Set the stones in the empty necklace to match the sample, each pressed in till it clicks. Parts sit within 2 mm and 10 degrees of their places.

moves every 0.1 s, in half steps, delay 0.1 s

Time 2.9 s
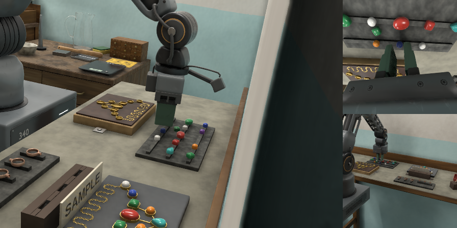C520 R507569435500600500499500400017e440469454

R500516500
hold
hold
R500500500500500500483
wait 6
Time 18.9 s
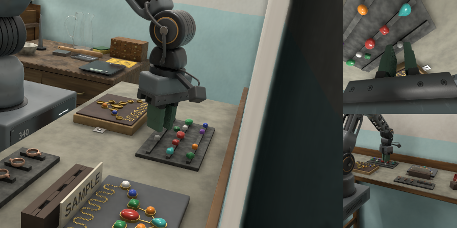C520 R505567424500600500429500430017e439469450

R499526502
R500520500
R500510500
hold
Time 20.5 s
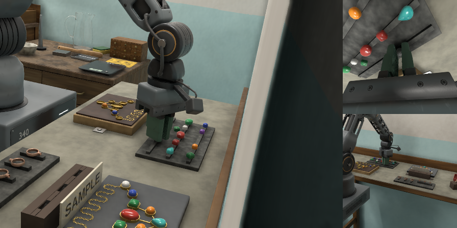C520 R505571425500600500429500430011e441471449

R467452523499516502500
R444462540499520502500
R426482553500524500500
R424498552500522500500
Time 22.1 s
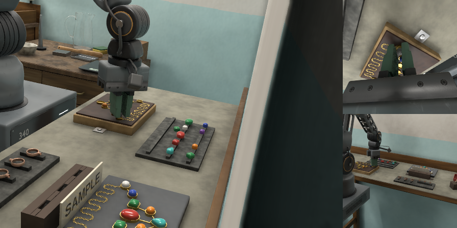C520 R483569440500600500413500451011e422462458

R500526500
R500526500
hold
R500514500
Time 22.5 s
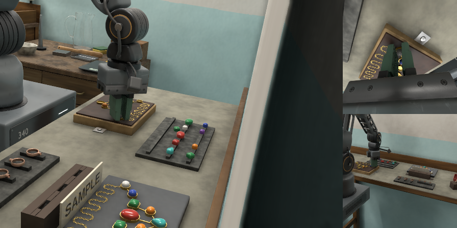C520 R483570440501600500413501451011e423462458

R500504500
R500502500
hold
hold
R500500500499500502513
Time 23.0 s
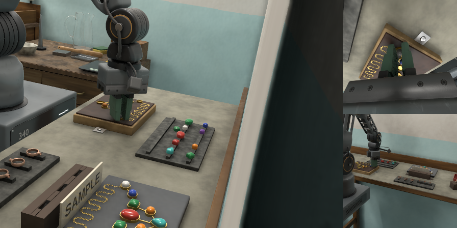C520 R483570440501600500413500451011e423462458

hold
hold
R500498500
hold
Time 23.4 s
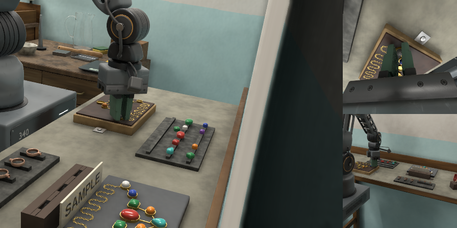C520 R483570440500600499413500451013e423462458

hold
R500498500
R500494500
R500488500
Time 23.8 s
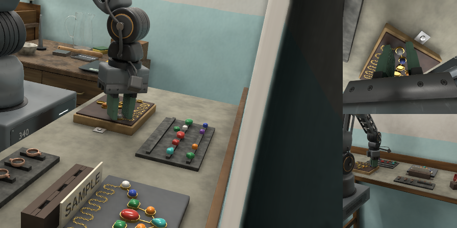C520 R483569440500600499413499451024e423462458

R505480498501502498500
R524472493500514500500
R545468488502526501500
R566476483502532501500
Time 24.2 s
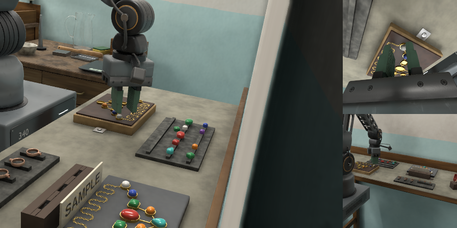C520 R486564439500600500409500457024e421462459

R578488478500534500500
R582498479498534499500
R582502479498536499500
R577504480500534500500
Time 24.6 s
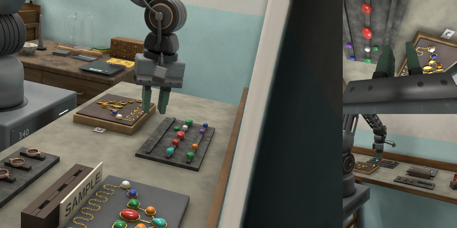C520 R503562435500600500402500482024e432465456

R570508481500530500500
R551514487500522500500
R529516493501512498500
R513510498499506497500
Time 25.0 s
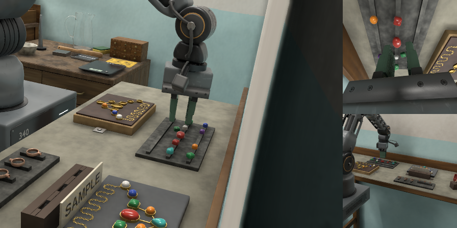C520 R516564432499600500400499502024e444472452

R503504499498502499500
R500500500
hold
R500502500
R500520500
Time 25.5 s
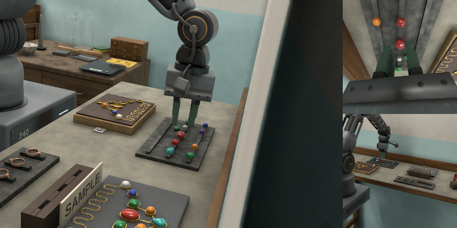C520 R517565431500600500400500503024e446473452

R500538500
R500536500
R500524500500502500500
R500510500
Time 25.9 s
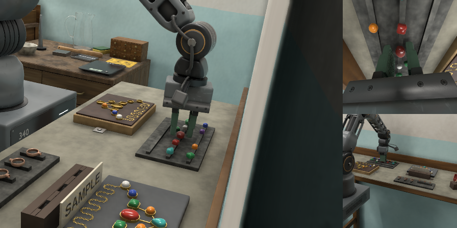C520 R517571431500600500400500504024e448475451

R500504500
hold
hold
R500500500500500500476
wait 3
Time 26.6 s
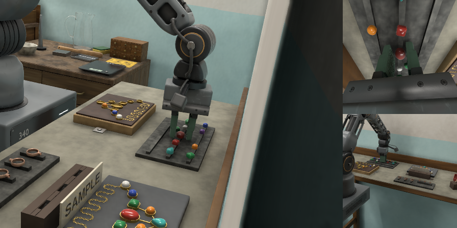C520 R517572431500600500400500504024e449476451

hold
hold
hold
hold
R500486500500496500500
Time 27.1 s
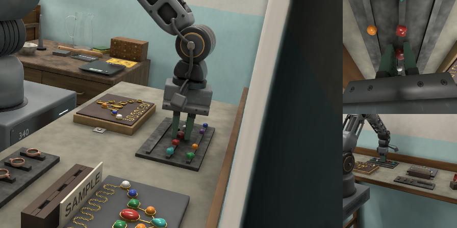C520 R517572431500600500400500504016e449476451

R497472501500492500500
R490464506500482500500
R481464515500470500500
R474472522500464500500
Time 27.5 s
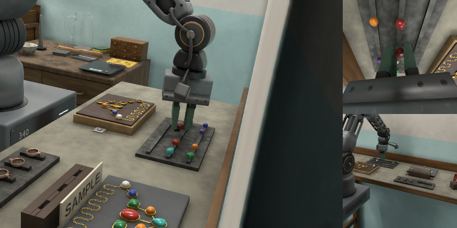C520 R516566432500600500400500494016e446473452

R468480526502464501500
R465488527502464501500
R463492526500464500500
R463494526500464500500
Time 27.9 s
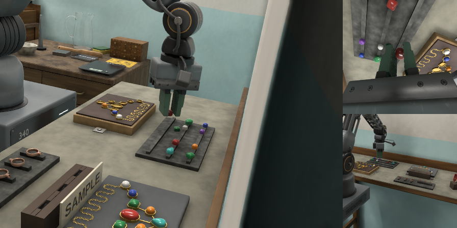C520 R508562438500600500406500467016e439469455

R462496527502462501500
R462498527502462501500
R464498528500464500500
R464498528500464500500
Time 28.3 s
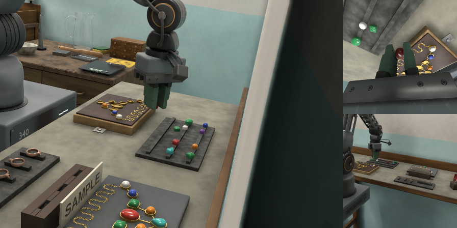C520 R500562444500600500419500442016e432465458

R462500527500464500500
R462502527500464500500
R464502528500464500500
R464502528501464503500
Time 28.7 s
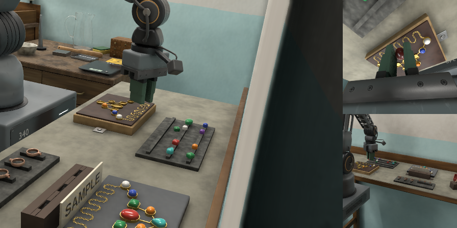C520 R492562450501600500438500422016e425462461

R463502526502464501500
R463504526500464500500
R465506527500464500500
R471510523500470500500
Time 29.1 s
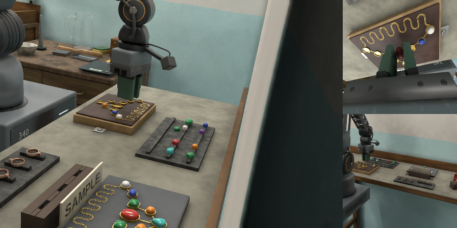C520 R484562456500600500462500408016e418461463

R478514515502480501500
R486510508502490501500
hold
hold
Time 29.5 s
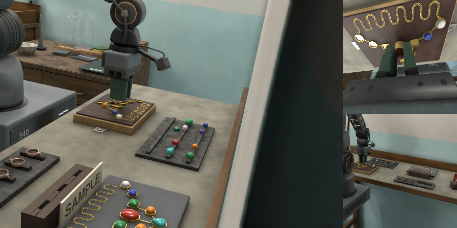C520 R480565459500600500474500403016e415460464

hold
R503514499
R503526499
R501526498
R499520497
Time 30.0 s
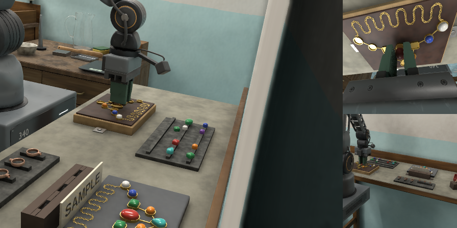C520 R481567459500600500474500403016e418461463

R500520500
R500526500
R503526499
R501524498
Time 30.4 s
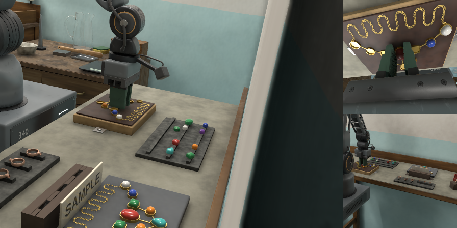C520 R481570459500600500474500403016e420461463

R501514498
R501504498
R501502498
hold
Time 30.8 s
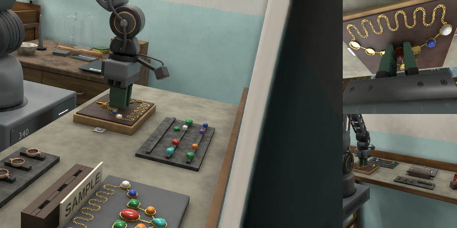C520 R481570459500600500474500403016e419461463

hold
R501500498500500500510
R503500499500500500506
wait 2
R503498499
hold
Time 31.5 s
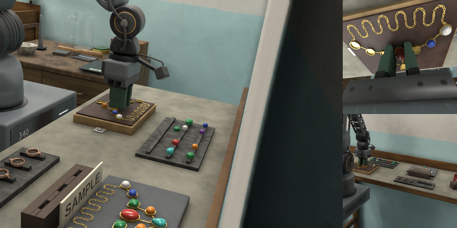C520 R481570459500600500474500403022e419461463

R500498500
R500494500
R500488500
R502482496
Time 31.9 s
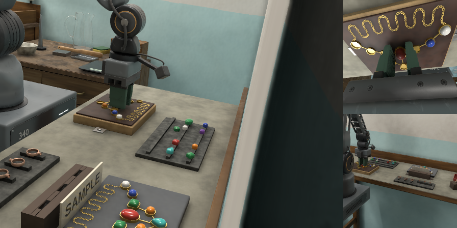C520 R481569459500600500474500403022e419461463

R515476485
R532472470
R553476453
R566484441
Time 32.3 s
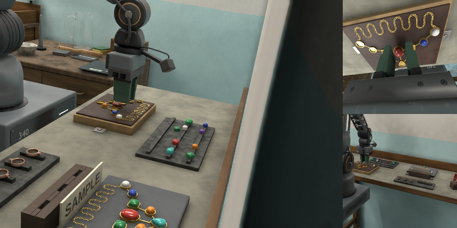C520 R484564455500600500474500403022e418461463

R572492434
R573496433
R575500434
R575502434
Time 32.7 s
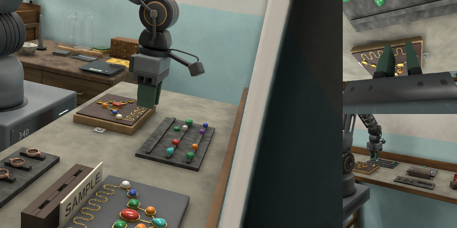C520 R499561442500600501474500403022e430465458

R572504434
R571504436498502499500
R563506443
R553510453
